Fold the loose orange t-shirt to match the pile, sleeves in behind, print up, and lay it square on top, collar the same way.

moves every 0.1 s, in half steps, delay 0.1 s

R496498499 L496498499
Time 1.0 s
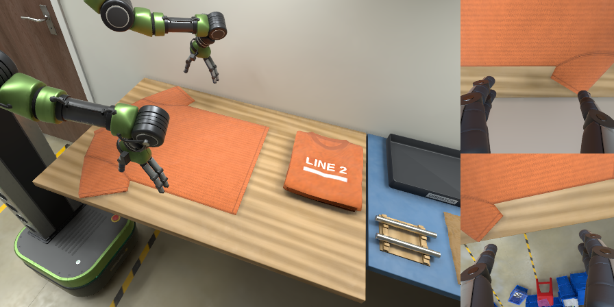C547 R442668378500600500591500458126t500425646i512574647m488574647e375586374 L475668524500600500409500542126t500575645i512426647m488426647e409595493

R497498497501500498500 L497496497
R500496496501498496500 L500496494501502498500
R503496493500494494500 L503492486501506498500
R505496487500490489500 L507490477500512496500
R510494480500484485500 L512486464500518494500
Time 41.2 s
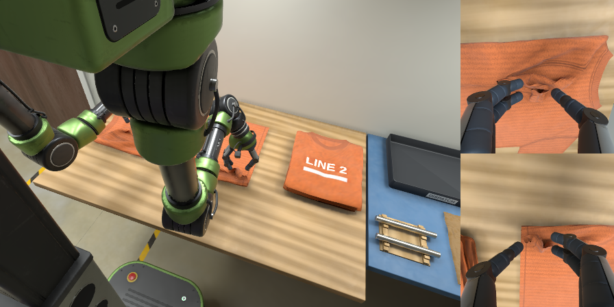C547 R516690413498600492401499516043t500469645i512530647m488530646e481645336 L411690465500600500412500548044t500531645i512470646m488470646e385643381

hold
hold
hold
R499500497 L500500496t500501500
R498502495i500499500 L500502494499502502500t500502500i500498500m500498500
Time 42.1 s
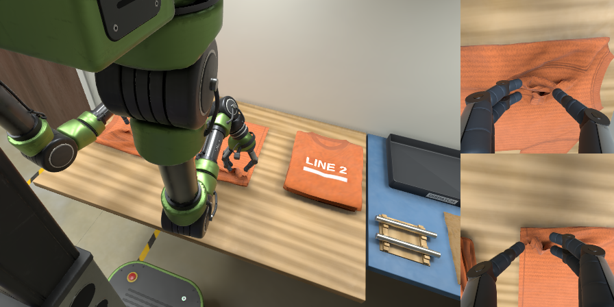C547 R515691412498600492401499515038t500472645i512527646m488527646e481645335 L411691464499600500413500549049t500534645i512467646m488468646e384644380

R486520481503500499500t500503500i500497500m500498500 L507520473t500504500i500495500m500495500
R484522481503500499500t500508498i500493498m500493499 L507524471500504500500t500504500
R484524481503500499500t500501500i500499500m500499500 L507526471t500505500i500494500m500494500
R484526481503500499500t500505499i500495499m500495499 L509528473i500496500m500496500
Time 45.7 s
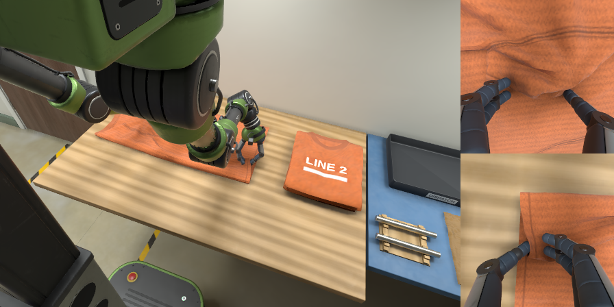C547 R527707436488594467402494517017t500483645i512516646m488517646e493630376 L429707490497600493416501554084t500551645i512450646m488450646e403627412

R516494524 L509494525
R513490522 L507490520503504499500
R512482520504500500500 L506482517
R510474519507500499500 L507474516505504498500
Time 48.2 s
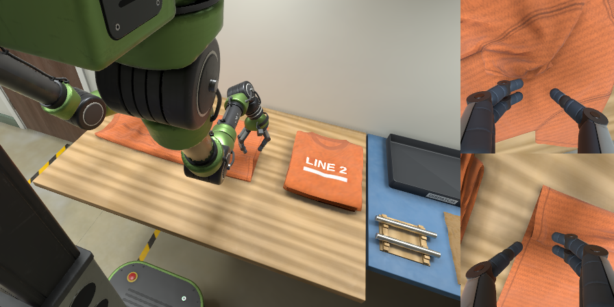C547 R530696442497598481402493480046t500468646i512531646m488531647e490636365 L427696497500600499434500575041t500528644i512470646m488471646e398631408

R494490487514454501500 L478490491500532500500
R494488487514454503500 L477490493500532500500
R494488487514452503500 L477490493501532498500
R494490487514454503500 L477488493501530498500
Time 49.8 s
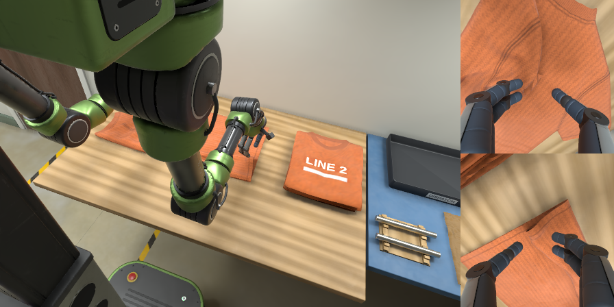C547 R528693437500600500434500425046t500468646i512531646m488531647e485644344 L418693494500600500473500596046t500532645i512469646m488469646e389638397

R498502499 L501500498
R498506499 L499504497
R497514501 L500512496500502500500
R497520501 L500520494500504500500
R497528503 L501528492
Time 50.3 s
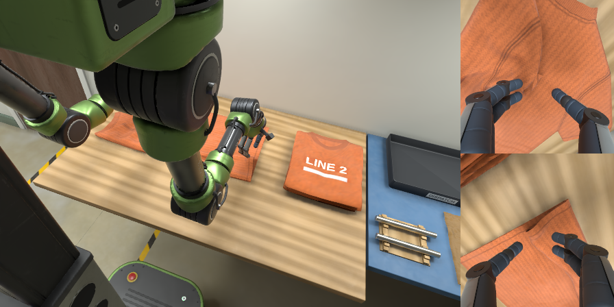C547 R528694438500600500434500425046t500468646i512531646m488531647e485644344 L418694494500600500473500596046t500532645i512469646m488469646e389638397

R496534505 L502534490501506498500
R494538504 L502538490501506498500
R494538504 L502538490500506500500
R494538504503500499500 L502540490500506500500
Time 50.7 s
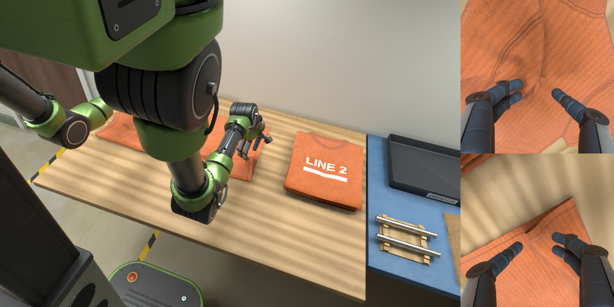C547 R528699438500600500434499425046t500468646i512531646m488531647e486644344 L419699493500600500476500597046t500532645i512469646m488469646e389639396

R496538505 L502538490500506500500
R496536505 L500536489500506500500
R495532502 L501530492
R495522502 L500524494500504500500
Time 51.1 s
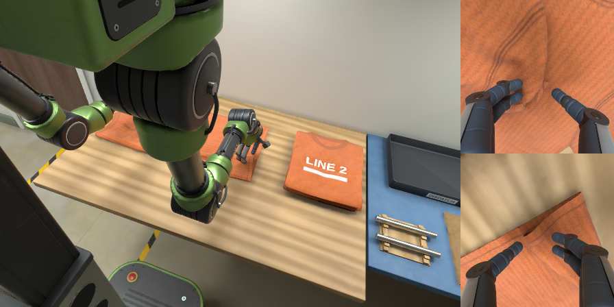C547 R527705439500600500434500425046t500468646i512531646m488531647e485644345 L419705492500600500479500598046t500532645i512469646m488469646e389639396

R496516500 L500516496
hold
hold
hold
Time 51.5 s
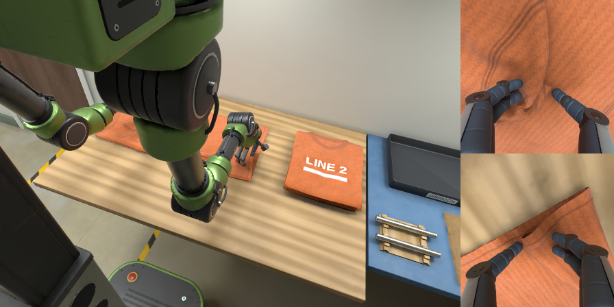C547 R526709440500600501434500425046t500468646i512531646m488531647e485643345 L419709491500600500481500598046t500532645i512469646m488469646e389639395

Rt500501500 Lt500498500i500502500m500502500
Rt500504499i500497500m500497500 Lt500496499
Rt500502500i500498500m500498500 Lt500498500
Rt500504499i500497499m500497499 Lt500496499i500503500m500503500
Rt500502500i500497500m500497500 Lt500492498i500506499m500506499
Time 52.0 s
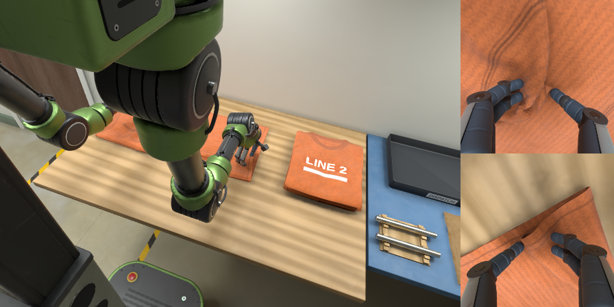C547 R526709440500600501434500425042t500470645i512529646m488529647e485643345 L419709491500600500481500598042t500529645i512470646m488471646e389639395

Rt500503500m500497500 Lt500486496i500511498m500511498
Rt500500501 Lt500485496i500512497m500512497
Rt500504500i500498500m500498500 Lt500492499i500508499m500508499
Rt500502500i500497500m500498500 Lt500498501m500503500
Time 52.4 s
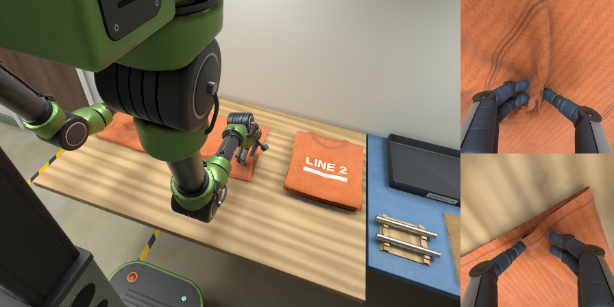C547 R526709440500600501434500425037t500473646i512527646m488526646e485643345 L419709491500600500481500598017t500515641i512481644m488481644e389639395

Rt500504499m500498500 Lt500502502i500501501m500500501
Rt500502500i500497500m500497500 Lt500502502i500500501m500500501
Rt500505499i500497500m500497500 Lt500503502i500499501m500499501
Rt500512497i500492498m500491498 Lt500505502i500497501m500497501
Rt500516494i500488496m500488496 Lt500506501i500496501m500496501
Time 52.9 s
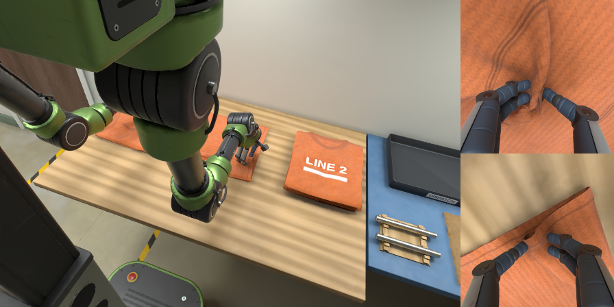C547 R526709440500600501434500425027t500478645i512523646m488523646e485643345 L419709491500600500481500598018t500517644i512482645m488482645e389639395

Rt500513495i500489497m500489497 Lt500502501i500498501m500498501
Rt500507498 Lm500499501
Rt500500502i500498501m500499501 Lt500496499i500503500m500502500
Rt500496503i500501502m500502502 Lt500492497i500506498m500506498
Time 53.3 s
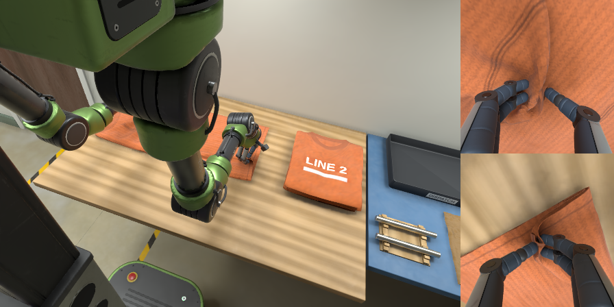C547 R526709440500600501434500425002t500493640i512512643m488511643e485643345 L419709491500600500481500598024t500520645i512479646m488479646e389639395

Lt500488496i500509497m500509497
Rt500496502i500502501m500502501 Lt500487495i500510497m500510497
Rt500494503i500503502m500504502 Lt500488495i500511497m500510497
Rt500498502i500500501m500501501 Lt500489496i500511497m500510497
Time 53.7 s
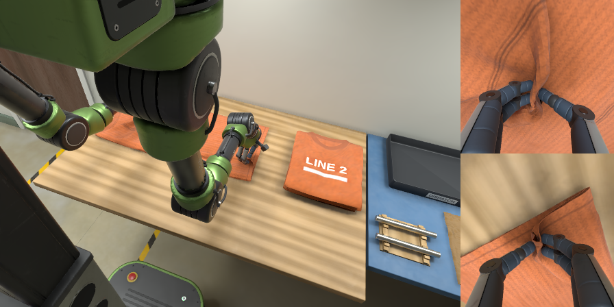C547 R526709440500600501434500425009t500488643i512514645m488514645e485643345 L419709491500600500481500598003t500508641i512488644m488488644e389639395

Rt500503499i500497499m500497499 Lt500493498i500508498m500508498
Rt500499500i500500501m500500501 Lt500495499i500506499m500505499
Rt500500501i500499501m500498501 Lt500494498i500507498m500506499
Rt500502500i500498500m500499500
Rt500509497i500493497m500494497 Lt500494498
Rt500511496i500491497m500492497 Lt500495498i500506498m500505498
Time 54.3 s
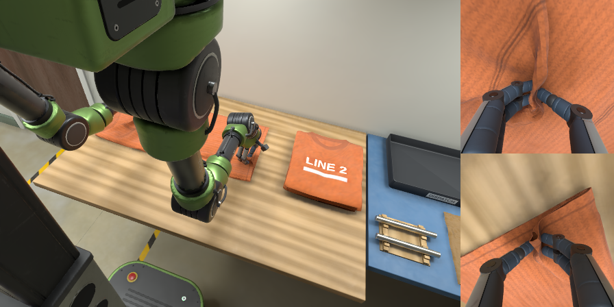C547 R526709440500600501434501425009t500487645i512513647m488514646e485643345 L419709491500600500481500598001t500507642i512489645m488490645e389639395

Rt500509496i500492497 Lt500493498i500507498m500506498
Rt500509496i500492497m500493498 Lt500488495i500511496m500510496
Rt500511495i500490496m500491497 Lt500486493i500513495m500512495
Rt500515492i500487494m500487495 Lt500485492i500515494m500514494
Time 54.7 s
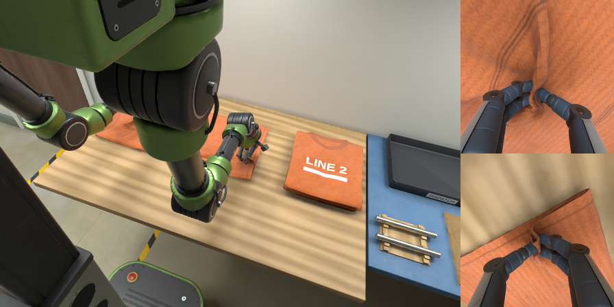C547 R526709440500600501434500425000t500494643i512508645m488509645e485643345 L419709491500600500481500598000t500506642i512490645m488491645e389639395

Rt500516491i500486494m500487494 Lt500485492
Rm500487494
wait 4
R500496496 L498496495
R499492493 L497490490
R498486488 L494480483
R496482483 L492472477
R494476478 L490464472
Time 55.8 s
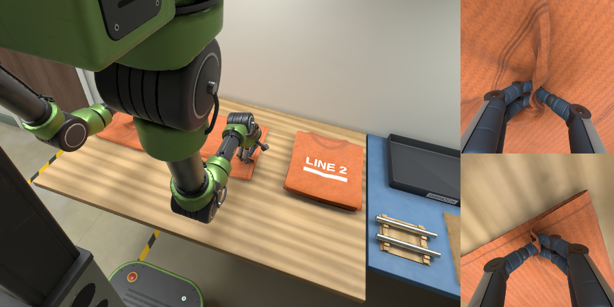C547 R526708439500600501434500425000t500493643i512508645m488509645e485644344 L419708490500600500481500598000t500506642i512490645m488491645e388640394

R493472474 L487460467501502498500
R491470473498502499500 L485456466
R493470474 L486456464
R493472474 L487458467
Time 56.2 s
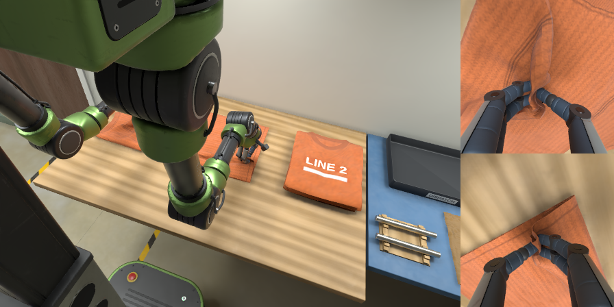C547 R525704436500600501434501425000t500493643i512508645m488509645e484644341 L417702485501600500481500598000t500506642i512490645m488491645e386642389

R494476476 L488462470
R495480481 L491470475
R497486486 L492478482
R497492490 L496486490
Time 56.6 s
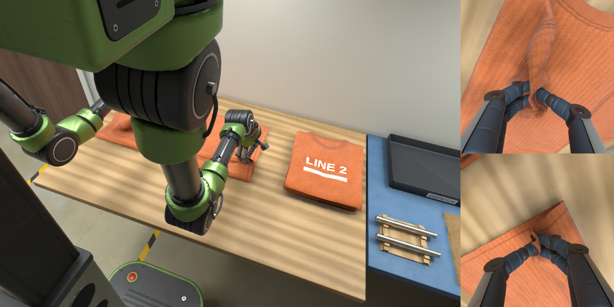C547 R525700432501600500434500425000t500493643i512508645m488509645e483645338 L415696481501600500481500598000t500506642i512490645m488491645e384643384

hold
hold
hold
hold
hold
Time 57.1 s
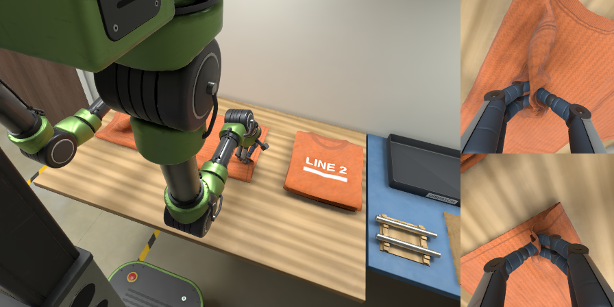C547 R524699431500600500434500425000t500493643i512508645m488509645e483645337 L415694480501600500481500598000t500506642i512490645m488491645e383643383

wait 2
R499498497499498502500 L500496496499500502500
R498496495 L499494493
R497494490 L496488488
R497492486 L493484480
R495488481 L490478472
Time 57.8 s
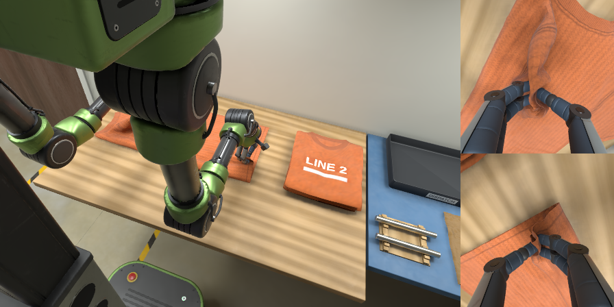C547 R524699430500600499434499425000t500493643i512508645m488509645e482645336 L414693479500600500481500598000t500506642i512490645m488491645e383643383

R494486478502500501500 L487472467
R491484473 L485466462
R491486468 L484462455
R490484466 L482460452
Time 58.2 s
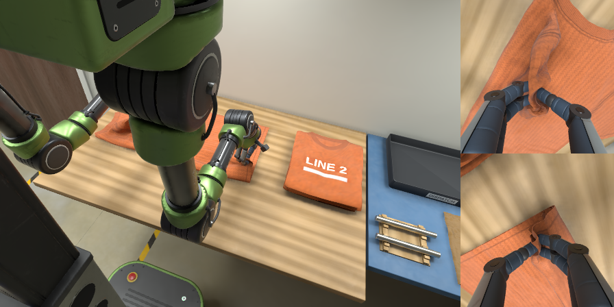C547 R523697427499600500434500425000t500494643i512508645m488509645e481645333 L413689473500600500481500598000t500506642i512490645m488491645e381644378

R490484466 L481462450
R490486466 L481464450
R490486466 L481466450
R491488464 L481468450
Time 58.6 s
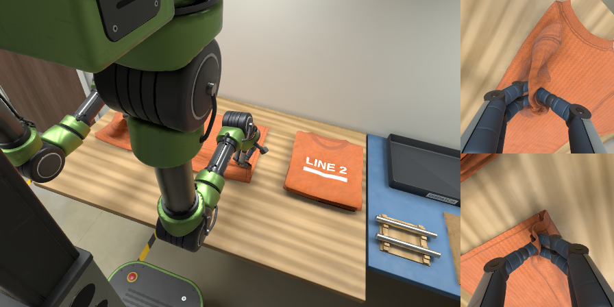C547 R522695422499600500434500425000t500494643i512508645m488509645e480646329 L410683466500600500481500598000t500506642i512490645m488491645e379645372

R491488464 L481468450
R489490463 L480472447
R488488465 L479474449
R488492465 L480478447
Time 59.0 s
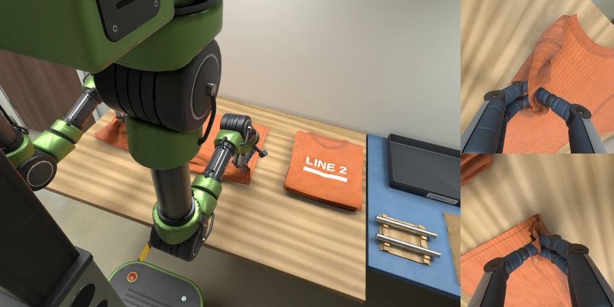C547 R520693416499600500434500425000t500494643i512508645m488509645e478646323 L407678458500600500481500598000t500506642i512490645m488491645e376646366

R490492466 L480480447
R488494465 L482482448
R488494465 L480486447
R488496465 L480488447
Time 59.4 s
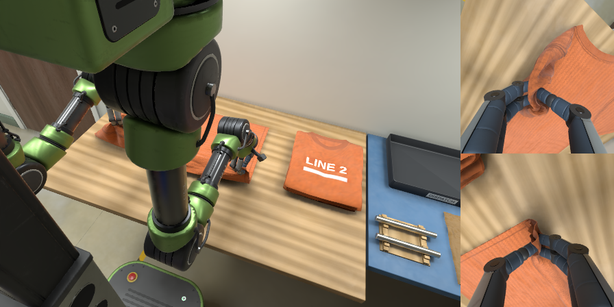C547 R518692411499600500434500425000t500494643i512508645m488509645e476645318 L404675449500600500481500598000t500506642i512490645m488491645e372646359

R489496463 L480492447
R489498463 L480496447
R489498463 L480498447
R488500465 L480498447
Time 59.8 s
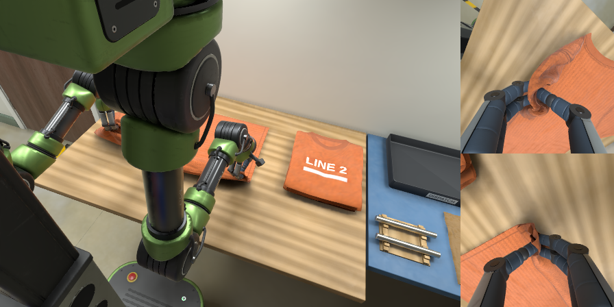C547 R517691405499600500434500425000t500494643i512508645m488509645e473645313 L401674441500600500481500598000t500506642i512490645m488491645e369645351

R488500465 L480498447502500501500
R488502465501500498500 L479500444
R489502463 L479500444
R489502463503500499500 L477502444503500499500
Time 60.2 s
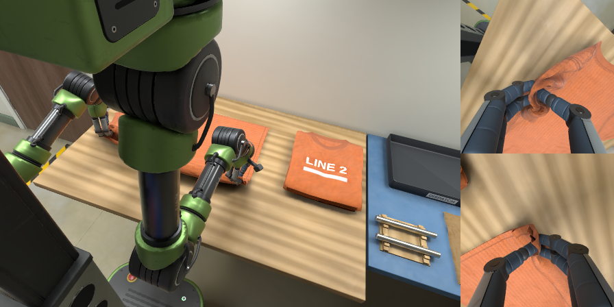C547 R515692400500600500434500425000t500494643i512508645m488509645e471644308 L398674433500600501481499598000t500506642i512490645m488491645e364643343

R489502463503500499500 L479502444
R487504463504500500500 L479504444503500499500
R487504463 L479504444503500499500
R487506463503500499500 L479504444503500499500
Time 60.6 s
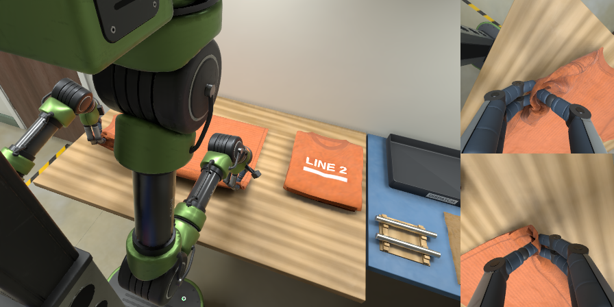C547 R513692394500600502434502425000t500494643i512508645m488509645e468642301 L395675424500600502481498598000t500506642i512490645m488491645e358639333

R488506465503500497500 L480506442504500500500
R488508465505500498500 L478508442
R489510463 L478510442504500500500
R489510463504500500500 L477512444503500497500
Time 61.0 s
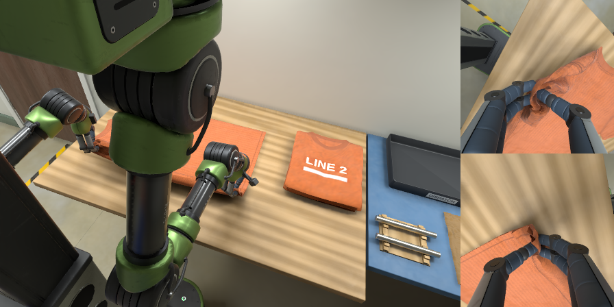C547 R511693389501600504434504425000t500494643i512508645m488509645e465639295 L391676415501600504481496598000t500506642i512490645m488491645e351634324

R488510465505500498500 L479514444505500498500
R488512465 L480514447
R490512470 L482514452504500500500
R491510475503500499500 L484514459503500499500
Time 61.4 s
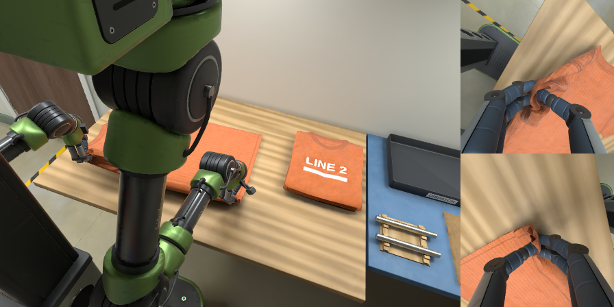C547 R509695383502600506434506425000t500493643i512508645m488509645e462636289 L388678406502600507481494598000t500506642i512490645m488491645e341626316

R493508480503500499500 L487512469503500499500
R495506485 L492510477
R497504490 L495506485
hold
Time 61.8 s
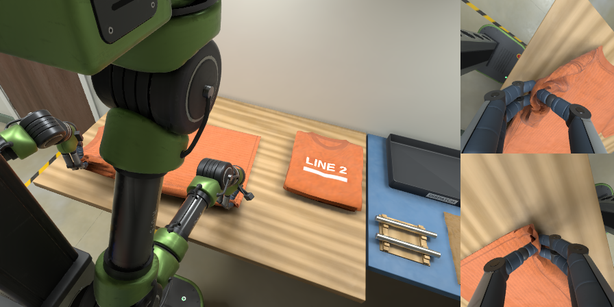C547 R508696380502600508434507425000t500494643i512508645m488509645e460634285 L386680401502600508481492598000t500506642i512490645m488491645e334620314

R501502498
L501500498
hold
hold
